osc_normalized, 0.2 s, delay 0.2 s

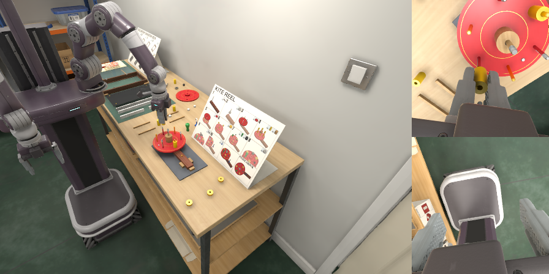R 334 -104 100, 0 0 -100, 0 -100 0, 94. L 372 397 138, 1 -1 -100, 62 -78 1, 17. Base. Camera 1203 45 755, -62 46 -64, 59 81 0

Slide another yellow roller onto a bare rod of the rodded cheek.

[-0.002, 0.001, 0.001, 0.000, 0.000, 0.000, -1.00, -0.003, -0.006, -0.040, 0.000, 0.000, 0.000, 1.00, 0.000, 0.000, 0.000]
